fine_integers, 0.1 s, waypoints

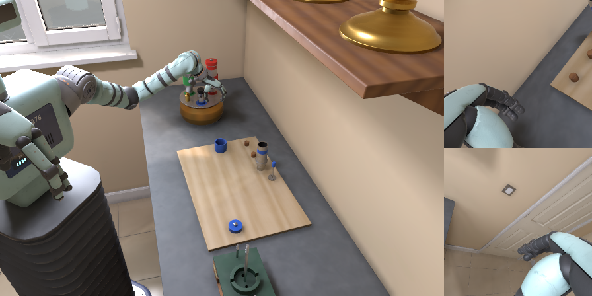R 497 -261 632, 0 0 -100, 100 0 0, 81, tips 13 -10 103, 18 89 104, 3 90 105. L 281 700 180, 0 1 -100, -83 -57 0, 49, tips 12 -9 105, 20 -70 106, 6 -70 106. Base. Camera 841 -446 920, -33 71 -62, 91 42 0
49713,-26075,63166,22207,22183,-9,8060,1260,-1033,10330,1784,8897,10428,338,8962,10529,28101,70042,18016,-27747,14627,123,4917,1221,-866,10473,2017,-7040,10577,576,-7047,10569,0,0,0

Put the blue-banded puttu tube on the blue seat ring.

49662,-26103,63191,22233,22216,-9,8060,1258,-1031,10331,1784,8896,10429,337,8961,10529,34683,66401,18515,-28135,14005,27,4953,1225,-829,10471,2015,-7068,10577,585,-7075,10572,71,-59,-6
